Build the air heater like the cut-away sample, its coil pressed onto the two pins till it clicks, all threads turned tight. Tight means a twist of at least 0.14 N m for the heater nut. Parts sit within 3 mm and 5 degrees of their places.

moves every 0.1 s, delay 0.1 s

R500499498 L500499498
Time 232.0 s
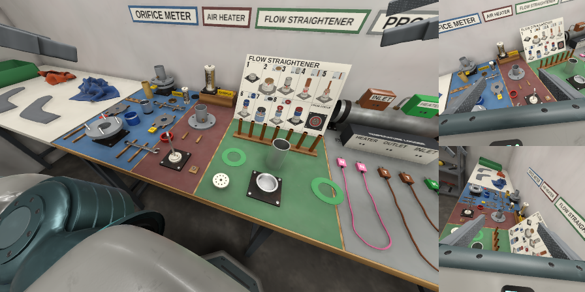C545 R580511341427537557553477582128e655538239 L423521333552546572581500442128e348563282

R500498498 L500498498
R500495498e500496501 L500495498e500496501
R500491499e500492501 L501491499e500491501
R501486499e500487500 L501486499e500486500
R501482498e500483500 L500482498e500482500
R501477498e500479501 L500476498e500478501
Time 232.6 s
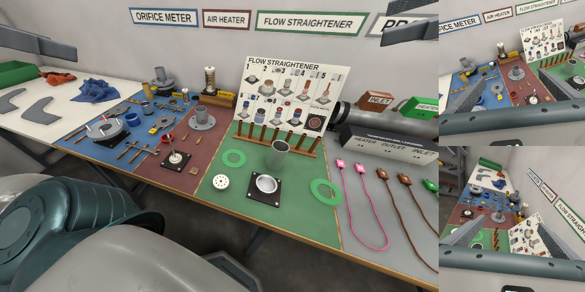C545 R579511341427537557553477582128e655538239 L424521333552547572581500442128e348563282

R500472498e500475501 L500472498e500473502
R500469499e499472502 L500468498e500470503
R500468499e499471502 L500468498e500469504
R500470498e499472501 L500469498e500470503
R500474498e500475500 L501474499e500474502
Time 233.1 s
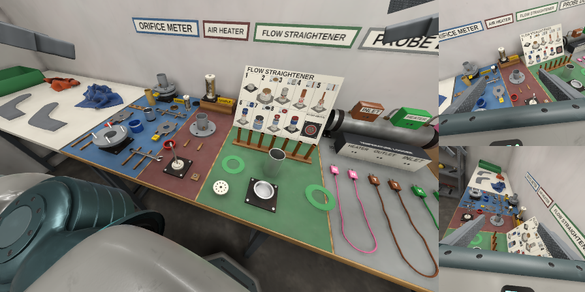C545 R580510341427537557553477582128e654537240 L423519333552546572581500442128e348562283

R500475498e500476500 L501475499e500476500
R501474498e500476500 L501475498e500476500
R501475498e500476500 L500475498e500476500
R500476498e500477500 L500476498e500477500
R500475498e500477501 L500474498e500476502
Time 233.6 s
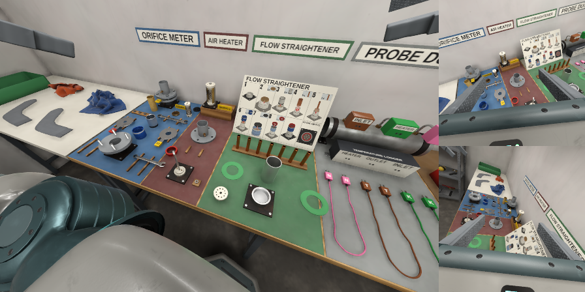C545 R580510341427537557553477582128e654537240 L424519333552547572581500442128e348562283

R500474498e500476501 L500474499e500475500
R500473498e500475501 L500473498e500474501
R500473498e500474500 L500473498e500473501
R501473498e500474500 L501473498e500474501
R501473498e500474500 L501472498e500473501
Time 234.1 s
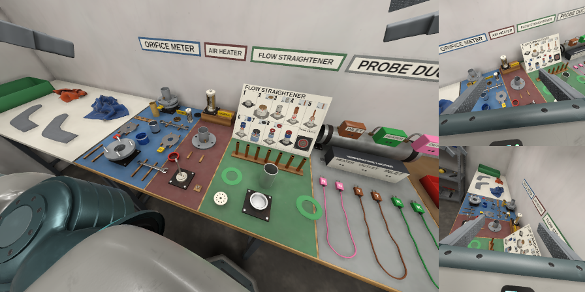C545 R579510341427537557553477582128e654537240 L423519333552547572581500442128e348562283

R501474498e500475500 L501473498e500474500
R500475498e500476501 L500475498e500476500
R500474498e500475501 L500474498e500475500
R500472499e500474501 L500473499e500474500
R500471499e500472501 L500471499e500471501
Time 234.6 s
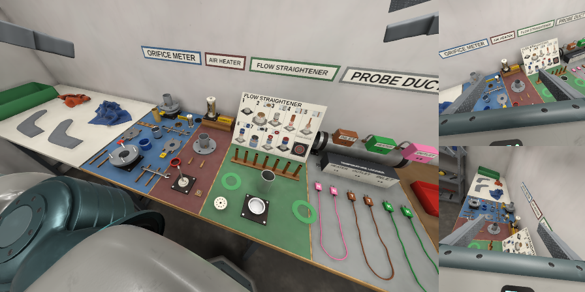C545 R580510340427537557553477582128e654537240 L423519333552547572581500442128e348562283

R500472498e500473500 L500472498e500472500
R500473498e500474500 L500472498e500473500
R501473498e500474500 L501473498e500474500
R501472498e500474501 L501472498e500473500
R501472498e500473501 L501472498e500473501
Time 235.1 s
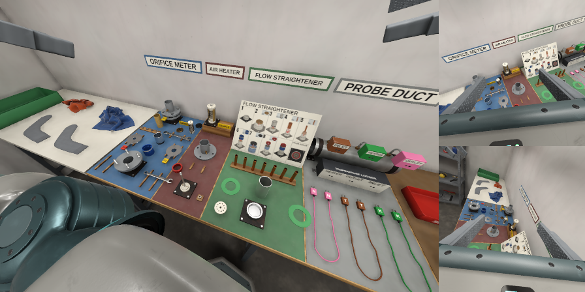C545 R579510341427537557553477582128e654537240 L423519333552547572581500442128e348562283

R500471498e500473501 L500471498e500472501
R500471498e500472501 L500471498e500472501
R500472498e500473500 L500472498e500473499
R500475498e501475499 L500475498e500476497
R500480498e501479499 L500480498e499480495
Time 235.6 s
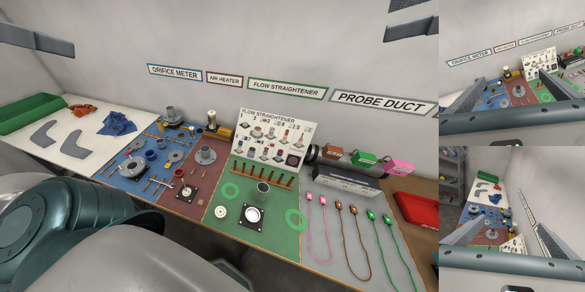C545 R579510341427537557553477582128e654537240 L423519333552547572581500442128e348562283

R501485498e501485499 L500485498e500485497
R501490498e500491500 L501489498e500491498
L501493498e500494501
R500497498
hold
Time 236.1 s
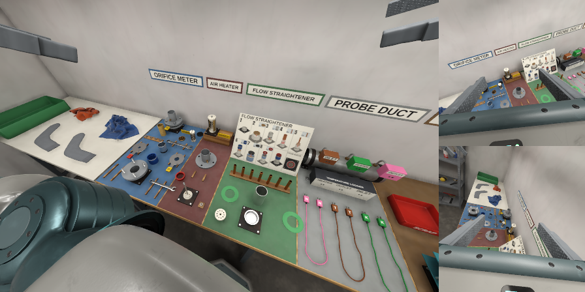C545 R580512341427537557553477582128e655538239 L423521333552547572581500442128e348564282

hold
hold
L502515512500498501496
L503532528499495501492
L501542543498493502500
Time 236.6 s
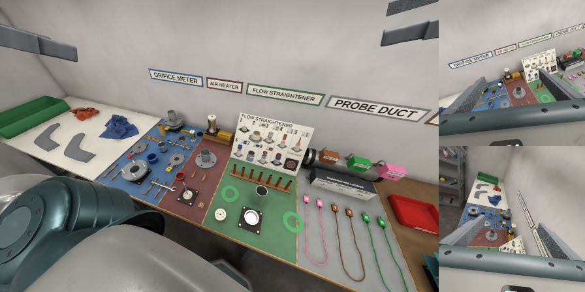C545 R579511341427537557553477582128e655538239 L424522334551547572582500442124e348564281

L496542549497493501496
L493540552497493502500
L493540553498493501497
L495541552498493502500
L498543551498493502497e500502502
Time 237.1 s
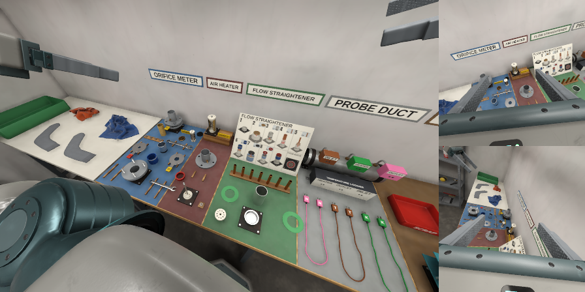C545 R579511341427537557553477582128e655538239 L422540356543551575587500450113e348571275

L501545549498493502500e501501508
L505547547499493501496
L508549544499493501500
L511552540498493501497
L514553536498493501500e502492520
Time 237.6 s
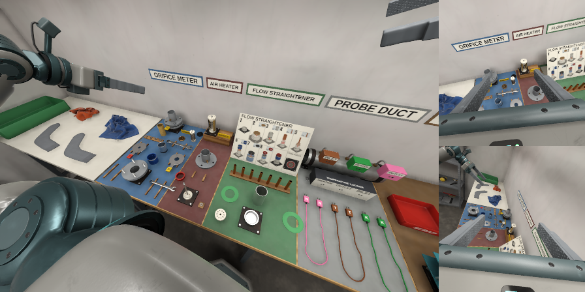C545 R579512341427537557553477582128e655538239 L423561378535554577591500459106e348571277

L517555533498493501496e503494525
L519556529498494501500e507494531
L521557525498494502496e507492533
L523558521498493502500e509492538
L525559517497492501496e511489543
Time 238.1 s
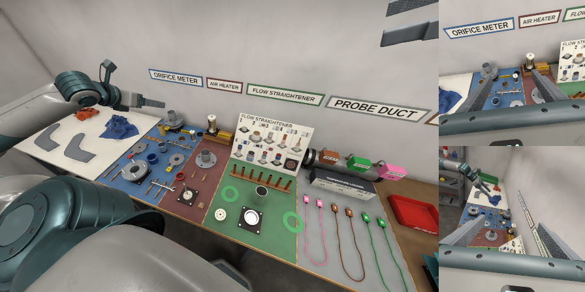C545 R579512340427537557553477582128e655538239 L430586393526557578595500468095e349568287

L525560516497492501500e515489548
L522559519497492501496e519487552
L518557525497492501500e524487555
L514555531497493501496
L512553536497493501500
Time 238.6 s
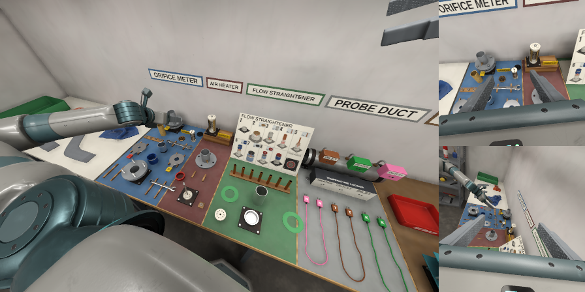C545 R579511340427537557553477582128e654538239 L440613403516561577598500480087e356563308

L510552538497493501496
L511552538497493500500
L510551538497493500496
L511552537497493500500
L510551538497493500496
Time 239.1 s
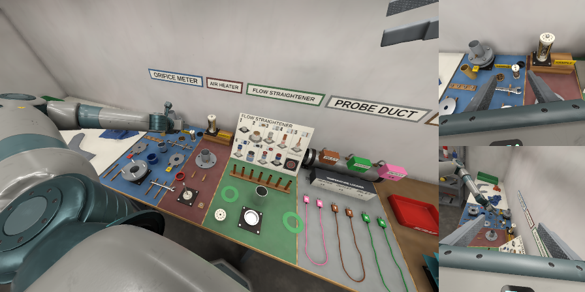C545 R579511340427537557553477582128e654538238 L444637420507565576600500490075e371558332

L511552537497493500500
L510551537497493500497
L510547534497493500500
L509540530498494500500
L506525519
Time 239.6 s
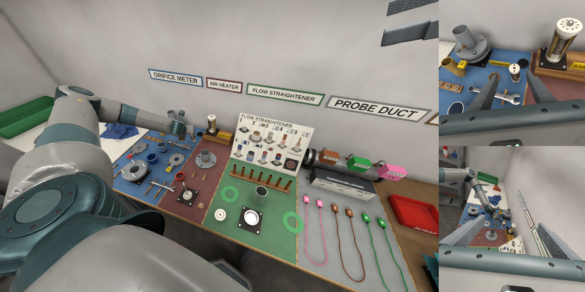C545 R579511340427537557553477582128e654538238 L449661437499568573600500501068e392563351

hold
L500500500500499500500
hold
hold
L501511512
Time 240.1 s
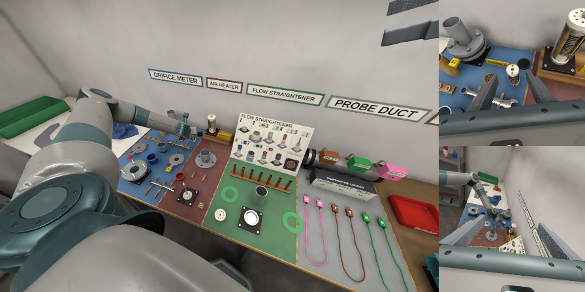C545 R579511340427537557553477582128e654538238 L450668442497569572600500505068e399567355

L501524524
L501531530
L501528528
L500522522
L500515516500500500500
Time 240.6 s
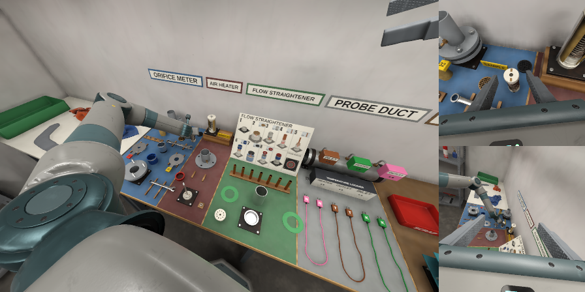C545 R579512340427537557553477582128e654538238 L450677452497569572600500505068e407572358

L499508508
L500502503
hold
L500499499500500500460
L500499499500500500460
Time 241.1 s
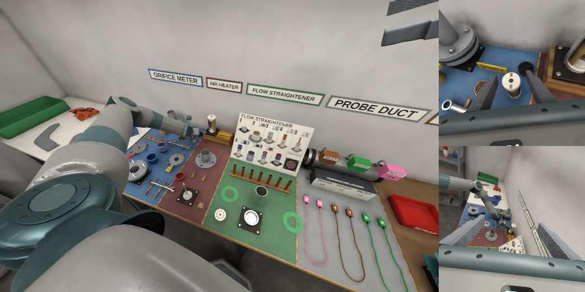C545 R579511340427537557553477582128e654538238 L450682456497570572600500505068e412576360

L500498498500500500460
L500498498500500501465
hold
hold
hold
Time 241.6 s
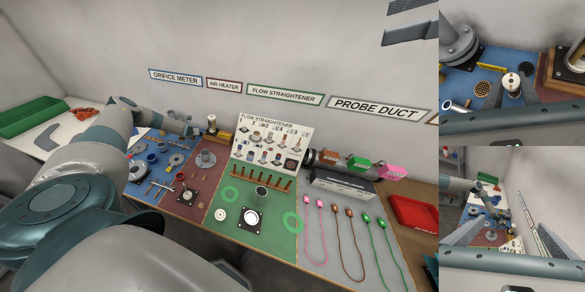C545 R579511340427537557553477582128e654538238 L450682456496570572600501505035e413576360

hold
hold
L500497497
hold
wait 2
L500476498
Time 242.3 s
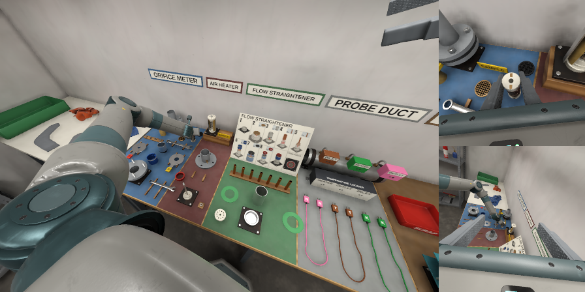C545 R579511340427537557553477582128e654538238 L450682456496570572600501505035e412576360

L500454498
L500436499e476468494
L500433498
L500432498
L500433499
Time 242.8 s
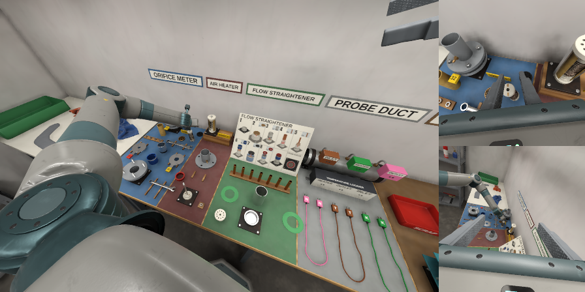C545 R579511340427537557553477582128e654538238 L450661456496570572600501505027e404566358

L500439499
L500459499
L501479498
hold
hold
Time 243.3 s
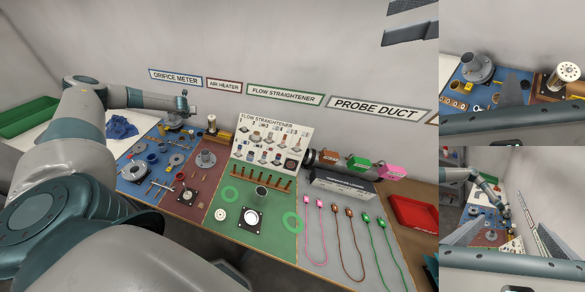C545 R579511340427537557553477582128e654538238 L450641456496570572600501505000e397556354

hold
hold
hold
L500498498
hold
